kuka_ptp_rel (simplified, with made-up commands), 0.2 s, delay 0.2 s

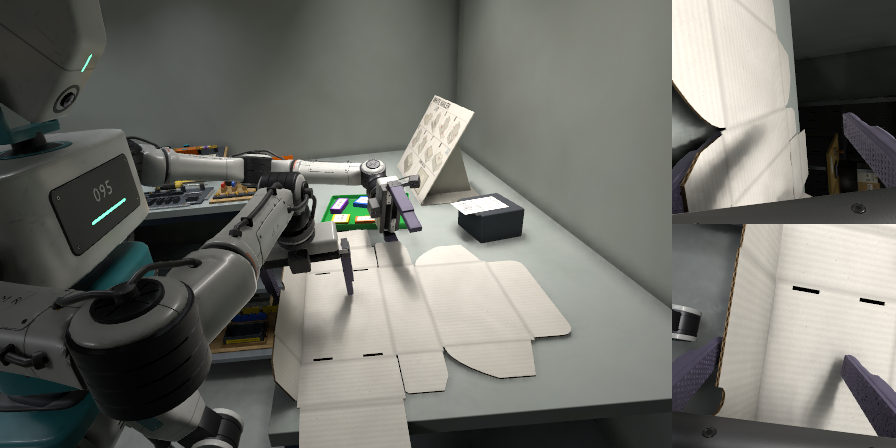R joints 88 20 -88 99 90 -70 -12, 438 60 43, 5 38 -93, 100 0 5, 128. L joints 68 35 -67 51 140 -67 4, 636 118 81, 16 -93 -34, 6 -33 94, 127. Torso joints 312. Base. Camera 509 -562 467, -2 91 -42, 100 -2 -10

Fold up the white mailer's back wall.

R: PTP_REL {A1 -1.07, A2 -0.26, A3 -0.37, A4 -1.02, A5 -0.35, A6 0.50, A7 -0.88}
L: PTP_REL {A1 -0.43, A2 0.11, A3 0.42, A4 0.36, A5 -0.55, A6 0.06, A7 -2.36}
L: GRIP(116.9)
